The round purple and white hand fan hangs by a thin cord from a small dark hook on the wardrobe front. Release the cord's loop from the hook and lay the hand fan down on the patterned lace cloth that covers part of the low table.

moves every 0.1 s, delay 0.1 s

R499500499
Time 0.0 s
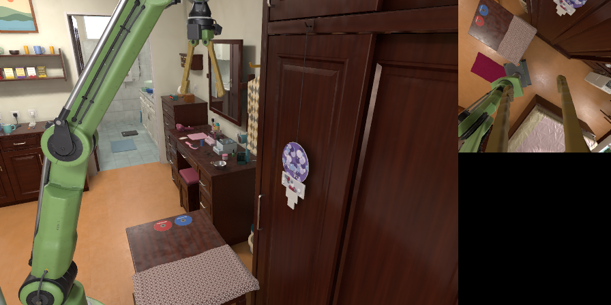C522 R481538452500600500594500466096e390565429

R503505501501501499500
R507515505503502497500
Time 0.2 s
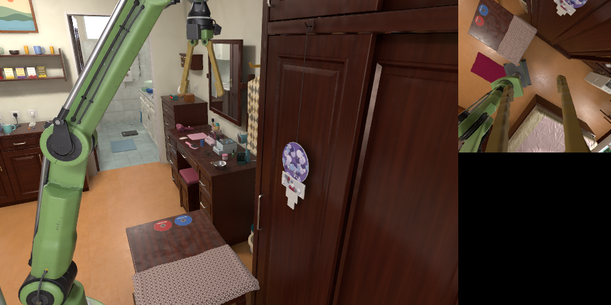C522 R481539452500600500594500466096e389565429

R510525511505503495500
R515534516507504494500
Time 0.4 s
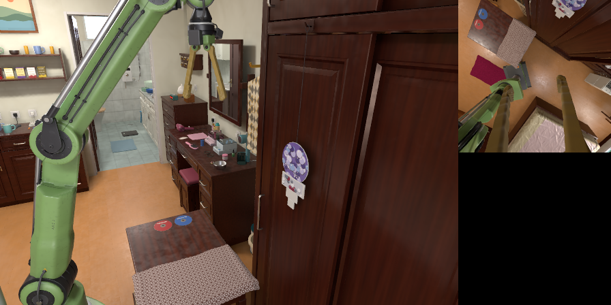C522 R483543454502600503593499464096e383563428

R521540520509505492500
R522542521510505491500
